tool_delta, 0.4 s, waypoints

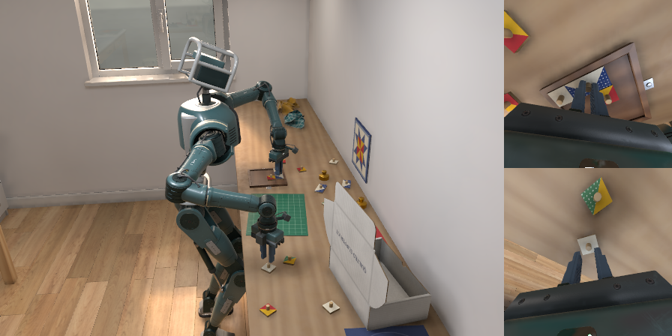R 26 971 1279, 0 100 0, 75 0 -66, 24. L 104 996 1995, -1 100 0, -60 -1 -80, 10. Base. Camera 1026, -1 44 90, 100 3 0

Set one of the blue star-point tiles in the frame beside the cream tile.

R502501506500500500500 L500499500500500501514 B500500500
